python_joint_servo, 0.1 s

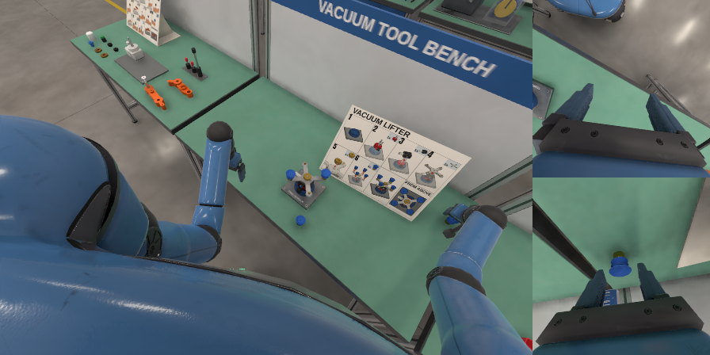R joints 28 34 48 2 -52 -5, 658 -515 48, 45 -20 -87, 41 91 0, 56. L joints 18 9 104 0 -113 -18, 460 336 121, 0 0 -100, 0 100 0, 94. Torso joints 741. Base. Camera 93 27 851, 47 20 -86, 39 -92 0
right.servo_j([0.488, 0.586, 0.842, 0.040, -0.912, -0.086])
right.gripper.move(0.056)
left.servo_j([0.307, 0.155, 1.822, 0.000, -1.978, -0.308])
left.gripper.move(0.094)
torso.move(0.741)
base.move(0.000, 0.000, 0.000)

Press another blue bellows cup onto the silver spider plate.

right.servo_j([0.489, 0.594, 0.804, 0.041, -0.879, -0.089])
base.move(0.000, 0.000, -0.001)
